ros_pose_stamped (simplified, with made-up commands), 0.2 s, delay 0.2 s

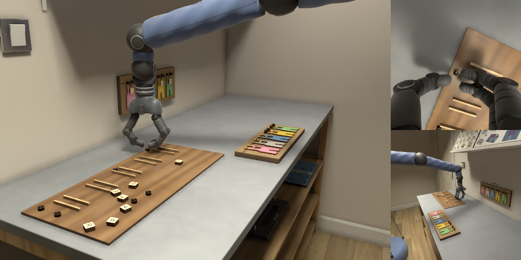R 1018 -294 27, 0 0 -100, -92 -39 0, 16, tips 0 -20 159, 15 18 160, -15 18 160. Base. Camera 283 590 418, 50 -82 -28, -85 -52 1
pose: {position: {x: 1.0178, y: -0.2936, z: 0.0267}, orientation: {x: 0.833, y: -0.554, z: -0.002, w: 0.001}}
gripper: {position: 0.0155}
thumb: {thumb_x: 0.0000, thumb_y: -0.0199, thumb_z: 0.1589}
index: {index_x: 0.0152, index_y: 0.0182, index_z: 0.1602}
middle: {middle_x: -0.0152, middle_y: 0.0180, middle_z: 0.1599}
base: {forward: 0.0000, left: 0.0000, turn_left: 0.000}

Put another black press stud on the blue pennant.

pose: {position: {x: 1.0176, y: -0.2933, z: 0.0151}, orientation: {x: 0.833, y: -0.553, z: -0.002, w: 0.001}}
gripper: {position: 0.0138}
thumb: {thumb_x: 0.0000, thumb_y: -0.0180, thumb_z: 0.1588}
index: {index_x: 0.0152, index_y: 0.0162, index_z: 0.1601}
middle: {middle_x: -0.0152, middle_y: 0.0161, middle_z: 0.1599}
